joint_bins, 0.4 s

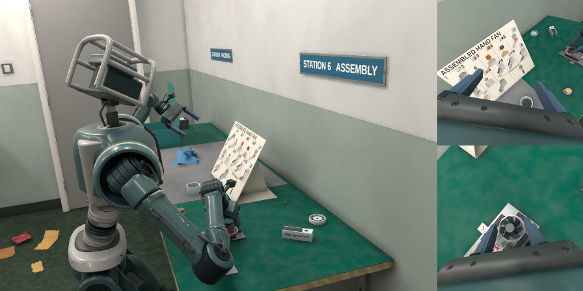R joints 38 36 -63 128 -142 77 26, 373 -29 48, 34 42 -84, 77 -63 0, 57. L joints -17 58 65 123 101 -90 135, 350 421 315, 71 -40 -58, -68 -61 -41, 110. Torso joints 373. Base. Camera 39 -1219 694, 25 93 -28, 96 -28 -7

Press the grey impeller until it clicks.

135 126 132 133 136 137 131 131 128 128 128 128 128 128 128 255 128 128 128 128
